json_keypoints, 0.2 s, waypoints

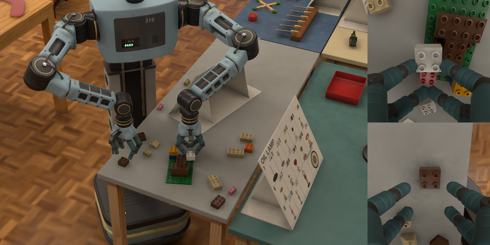R 353 -133 52, 0 0 -100, -73 -68 0, 44, tips 18 -30 131, 19 30 131, -19 29 131, -19 -30 131. L 444 92 79, 0 3 -100, -28 -96 -3, 25, tips 19 20 130, 19 -21 131, -19 -6 126, -19 5 126. Base. Camera 1936 -448 1429, -75 26 -61, 32 95 1
{"right": {"points": [352.6, -133.2, 171.8, 376.2, -111.4, 51.8, 329.2, -154.9, 51.7], "thumb": [18.2, -30.0, 130.8], "index": [18.6, 30.2, 131.4], "middle": [-18.6, 29.4, 130.6], "ring": [-18.6, -29.6, 130.8]}, "left": {"points": [444.3, 88.7, 199.2, 438.2, 70.5, 78.6, 450.7, 113.4, 79.8], "thumb": [19.0, 20.1, 130.3], "index": [18.6, -20.7, 131.0], "middle": [-18.6, -5.6, 125.5], "ring": [-18.6, 4.7, 125.7]}, "base": [0.0, 0.0, 0.000]}

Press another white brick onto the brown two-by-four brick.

{"right": {"points": [352.8, -132.7, 172.6, 376.1, -111.2, 52.6, 329.7, -154.1, 52.5], "thumb": [18.1, -30.2, 130.8], "index": [18.6, 30.0, 131.4], "middle": [-18.6, 28.1, 130.7], "ring": [-18.6, -29.2, 130.8]}, "left": {"points": [478.2, 32.9, 200.1, 474.2, 22.4, 79.6, 485.8, 50.9, 80.7], "thumb": [18.1, -6.1, 118.6], "index": [18.6, 17.4, 110.0], "middle": [-18.6, 12.6, 113.3], "ring": [-18.6, -14.5, 113.8]}, "base": [0.6, 0.6, -0.001]}
